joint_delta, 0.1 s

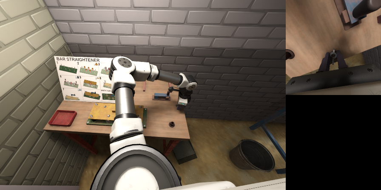R joints -9 100 111 103 84 68 -157, 630 -311 15, 0 -1 -100, 92 -40 0, 22. Torso joints 640. Base. Camera 247 -10 628, 64 -9 -76, -13 -99 0

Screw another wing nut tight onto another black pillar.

R499503497501497502500478 B500500500
